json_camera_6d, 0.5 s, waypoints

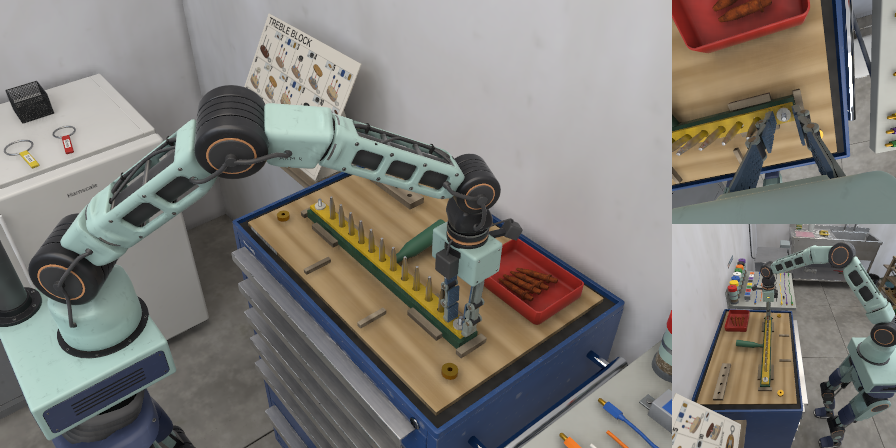R 213 159 1123, 6 78 63, 58 48 -65, 31. Base. Camera 905, -6 -78 -63
{"arm": {"position": [0.213, 0.159, 1.123], "rotation": [0.812, -0.404, 0.422, 0.581, 0.484, -0.655], "gripper": 0.031}, "base": [0.000, 0.000, 0.000]}

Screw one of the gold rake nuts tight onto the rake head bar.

{"arm": {"position": [0.203, 0.146, 1.082], "rotation": [0.485, -0.572, 0.661, 0.872, 0.265, -0.411], "gripper": 0.038}, "base": [0.000, 0.000, 0.000]}
